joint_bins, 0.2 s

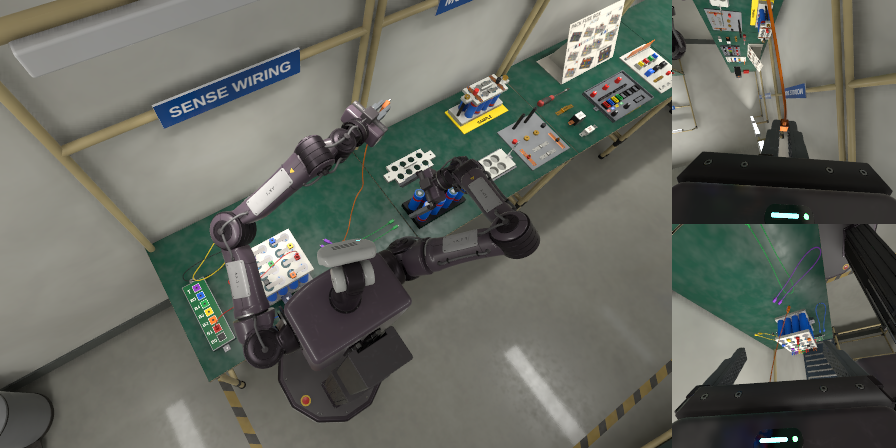R joints 32 147 -62 123 -19 68 46, 268 -420 368, 23 63 -74, -94 34 0, 110. L joints 111 -10 -54 75 -52 -16 94, 415 -341 724, 36 -91 -21, 93 31 21, 11. Torso joints 752. Base. Camera -115 204 1560, 33 -27 -91, -53 -85 7

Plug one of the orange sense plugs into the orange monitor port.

128 128 128 128 128 128 128 255 128 128 128 128 128 128 128 0 128 128 128 128
